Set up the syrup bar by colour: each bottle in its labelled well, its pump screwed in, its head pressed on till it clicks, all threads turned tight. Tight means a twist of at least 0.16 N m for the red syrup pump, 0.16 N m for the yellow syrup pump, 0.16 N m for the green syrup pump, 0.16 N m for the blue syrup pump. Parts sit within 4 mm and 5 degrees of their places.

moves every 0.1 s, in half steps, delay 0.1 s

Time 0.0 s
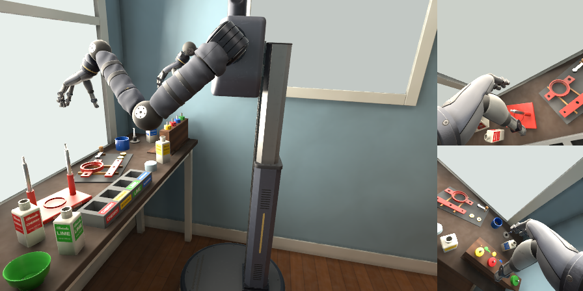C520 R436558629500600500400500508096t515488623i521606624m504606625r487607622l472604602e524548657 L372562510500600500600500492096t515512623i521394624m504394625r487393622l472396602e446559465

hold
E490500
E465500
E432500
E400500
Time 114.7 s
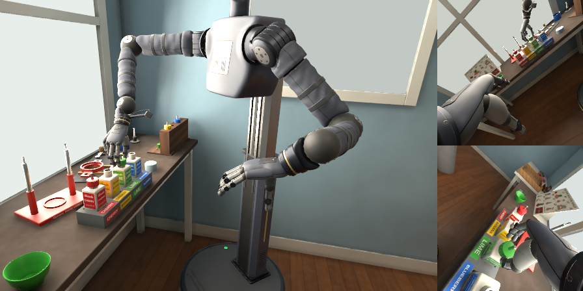C520 R409614501499600500502500400047t515516624i524577625m506578625r490541566l479540559e402505576 L520593401475597508592526471096t515512623i521394624m504394625r487393622l472396602e597561451

R495496498499444498500e498476460
R497500503503456497500e499500478
R498502505502458499500
R501500502500450500500e498512486
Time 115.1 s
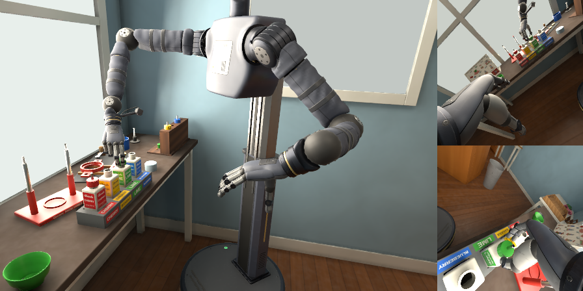C520 R408613501500600500543500410047t515516624i524577625m506578625r490541566l479539559e402503570 L520593401475596508592526471096t515512623i521394624m504394625r487393622l472396602e597561451

R502498495498426501500e500532485 Le501500502
R502500495500404500500e503554477
R498500501500396500500e506564469
R498500505502398499500e510554452
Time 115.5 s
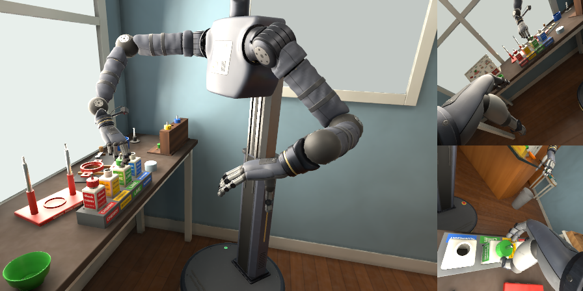C520 R408613500500600499587500451047t515516624i524577625m506578625r490541566l479539559e402512565 L521593401475596508592526471096t515512623i521394624m504394625r487393622l472396602e597561451

R500502504503414501500
R503500501500438500500
R503498501500468500500
hold
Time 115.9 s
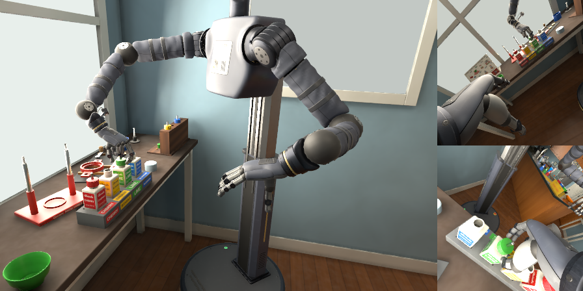C520 R408613501500600499600500496047t515516624i524577625m506578625r490541566l479539559e404517556 L520593401475596508592526471096t515512623i521394624m504394625r487393622l472396602e597561451

R500500500500498500500
hold
R500500500
hold
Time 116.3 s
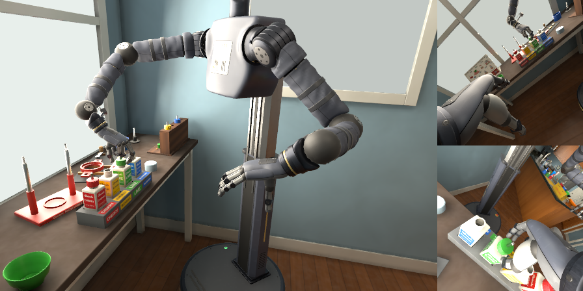C520 R408613501500600499600500497047t515516624i524577625m506578625r490541566l479539559e404517555 L520593401475597508592526471096t515512623i521394624m504394625r487393622l472396602e597561451

hold
R501498502
hold
R501500502
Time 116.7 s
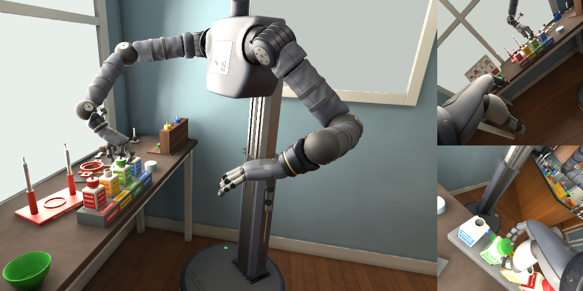C520 R408613501500600499600500497047t515516624i524577625m506578625r490541566l479539559e404517556 L520593401475596508592526471096t515512623i521394624m504394625r487393622l472396602e597561451

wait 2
Ri500499500
R500500500500498500500t500509500i500491500m501491500
R500500500500496500500t500512500i500488500m501489500
R500500500500498500500t500511500m500489500
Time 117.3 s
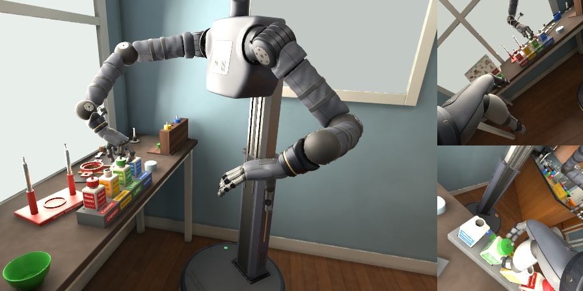C520 R408613501500600499600500498038t515520624i524573626m506574625r490541566l479539559e404517555 L520593401475596508592526471096t515512623i521394624m504394625r487393622l472396602e597561451

R500500500500508500500t501504499i500498499m500500499
R500500500500530500500t502513497i499494498m499499499r500500497l500501498
R498500501500552500500t503522493i498489496m500495497l501500497
R499500503500580500500i498488497m500493497l501501497
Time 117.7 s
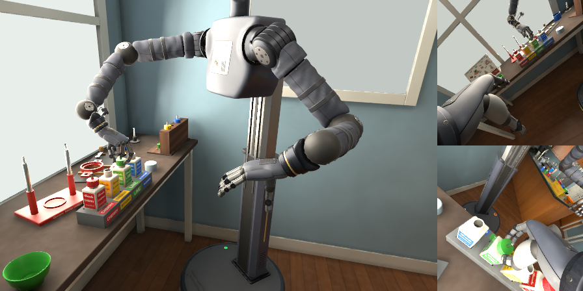C520 R408613501500600500599500484031t514524624i524571626m506569624r490541564l479539558e403516560 L521593401475596508592526471096t515512623i521394624m504394625r487393622l472396602e597561451

R499500503500600500500t504522494i498484496m500490497r500500497l501501497
R499500503500610500500
R500498500500606500500r500500497l500500498e499472564
R500498500498582501500m500492498r499500497l500500498
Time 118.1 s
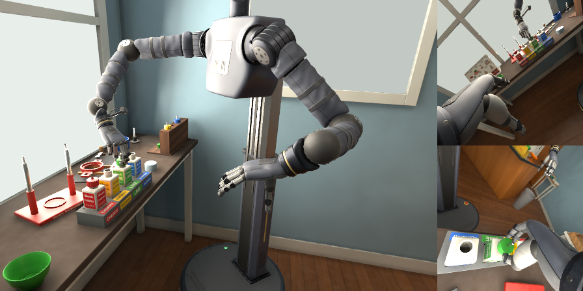C520 R408613501500600501562501422028t514525624i524570625m506567624r491541561l479540555e402511576 L520593401475596508592526471096t515512623i521394624m504394625r487393622l472396602e597561451

R500498500498556501500
R502500499500544500500t504515497i498489498m500496499r500501497l500501498
R501500497500542500500l500501498
R501500497500540500500t504515496r500501498
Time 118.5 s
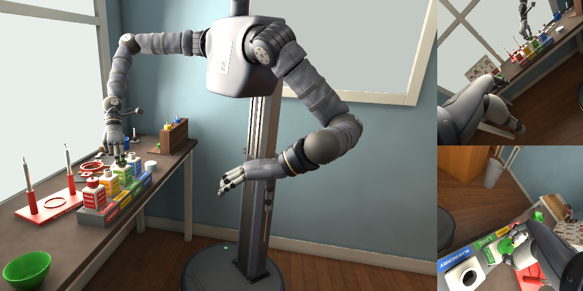C520 R408613501500600500524500403029t514525624i524570626m506567624r490541558l479541553e402505575 L520593401475597508592526471096t515512623i521394624m504394625r487393622l472396602e597560451

R500498500498536501500t503516496r499501499l500501499e499478483
R500500500498530501500e500494500
R499502503502526499500e499506513
R499500503502524499500r500501499
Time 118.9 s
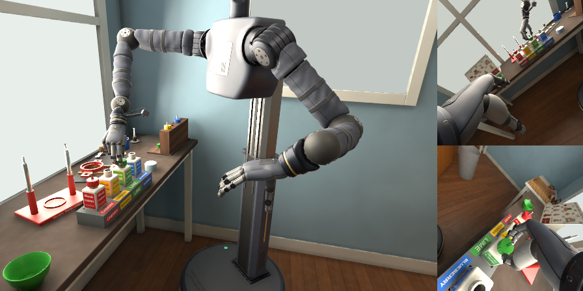C520 R408613501500600500498500400029t514525624i524570626m506567624r490542556l478542551e402502574 L521593401475596508592526471096t515512623i521394624m504394625r487393622l472396602e597561451

R501500502500524500500
R502500499500524500500
R502500499500526500500
R500500500500526500500
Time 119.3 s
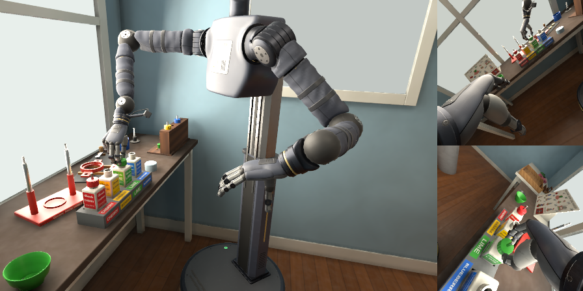C520 R408613501500600500480500402029t514525624i524570626m506567624r490543556l478542551e402504576 L520593401475596508592526471096t515512623i521394624m504394625r487393622l472396602e597560451

R500500500500524500500e501516513
R499500498498546501500e505546533
R500500500500582500500
R501502502500604500500t504518495i498487496m500495498
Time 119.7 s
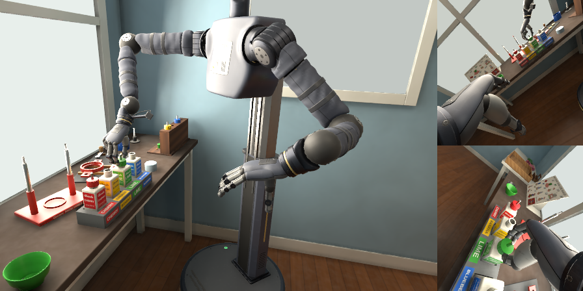C520 R408613501500600500451500413029t514525624i524570626m506567624r490543556l478542551e403513580 L520593401475596508592526471096t515512623i521394624m504394625r487393622l472396602e597561451

R502502499500610500500t504517496i498488497
R502500499500612500500t505519495i498487496m500494498e509564446
R501500497501612502500t505522494i498486496
R499502498501612502500t504523493i498485496m500493497e516556427
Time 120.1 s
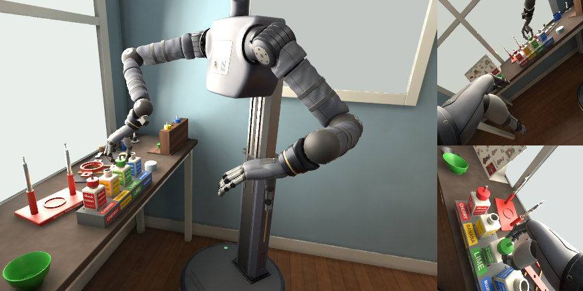C520 R408614502501600500403501476029t515525624i524570625m506567624r490543556l478542551e405527571 L520593401475596508592526471096t515512623i521394624m504394625r487393622l472396602e597561451

R500500500500612500500
R502500499500602500500e522546440
R501502497501584502500
R501500497501574502500
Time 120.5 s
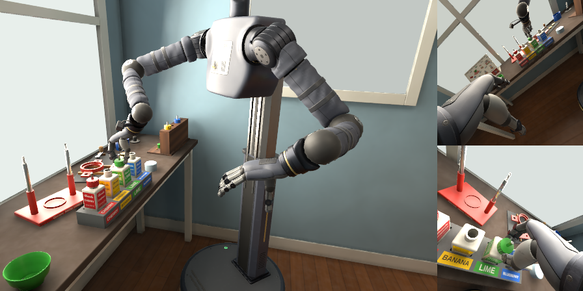C520 R408614502500600500417500556028t513525624i525570625m507567624r490543556l478542551e409537559 L520593401475596508592526471096t515512623i521394624m504394625r487393622l472396602e597561451

R499500498500570500500e518526471
R499500498500552500500t509522494i497485496
R499500498500524500500
R500500500t513522493m499491497
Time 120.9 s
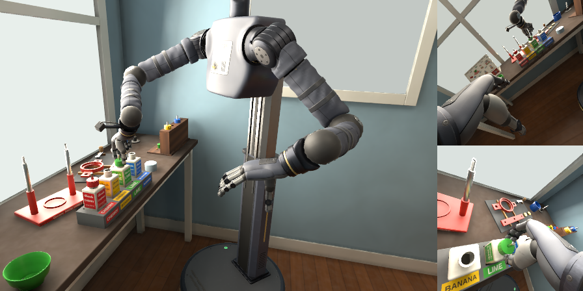C520 R408614502500600500442500582028t509526624i525569625m507568624r490543556l478542551e412541555 L520593401475597508592526471096t515512623i521394624m504394625r487393622l472396602e597561451

hold
Rt513521494m499492497
Rt506510498i498493499m500496499
Rt499500500i500500501m501500500
